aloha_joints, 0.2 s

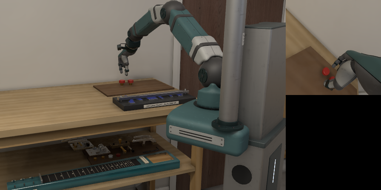R joints 28 50 63 30 0, 718 -334 86, 0 0 -100, 88 -47 0, 30, tips 15 16 124, 16 77 125, 6 44 74. Torso joints 581. Base. Camera -416 1090 454, 56 -79 -26, -81 -58 1
[0.490, 0.877, 1.105, 0.518, 0.001, 0.31, 0.015, 0.016, 0.124, 0.016, 0.077, 0.125, 0.006, 0.044, 0.074, 0.581, 0.000, 0.000, 0.000]

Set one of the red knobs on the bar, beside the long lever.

[0.488, 0.970, 0.965, 0.559, 0.002, 0.31, 0.015, 0.016, 0.124, 0.016, 0.078, 0.125, 0.007, 0.044, 0.074, 0.581, 0.000, 0.000, -0.001]
